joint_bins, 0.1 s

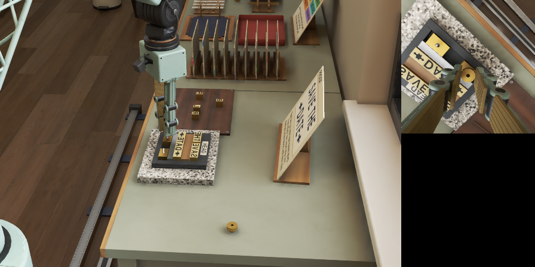R joints 29 30 119 0 31 -157, 594 -311 76, 0 0 -100, 78 62 0, 25. Torso joints 54. Base. Camera -830 -664 923, 84 15 -51, 17 -99 -2

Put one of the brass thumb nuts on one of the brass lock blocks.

128 129 128 128 127 128 24 128 128 128 128
